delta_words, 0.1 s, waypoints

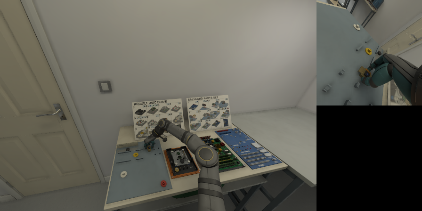R -63 611 530, -1 100 0, -99 -1 -16, 7, tips 13 24 104, 13 56 105, 5 33 56. Base. Camera 630, 0 46 89, 100 0 0

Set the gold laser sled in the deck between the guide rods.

R up 5 close 7t501513496i502487496m500500500 B501499500
